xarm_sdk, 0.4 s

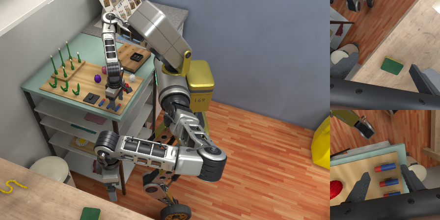R 295 -83 50, 0 1 -100, 45 89 0, 66. L 291 431 209, 0 0 -100, 0 100 0, 110. Base. Camera 211 889 1056, -11 -67 -74, -99 11 5
right.set_servo_cartesian([295.3, -83.2, 50.3, 179.8, -0.3, 153.0])
right.set_gripper_position(510)
left.set_servo_cartesian([291.0, 430.7, 209.4, 179.9, 0.1, -179.9])
left.set_gripper_position(850)
base.move(0.0, 0.0, 0.0)

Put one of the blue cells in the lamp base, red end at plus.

right.set_servo_cartesian([295.6, -83.4, 30.5, 179.7, -0.2, 153.0])
left.set_servo_cartesian([290.8, 430.8, 209.4, 179.9, 0.1, -179.9])
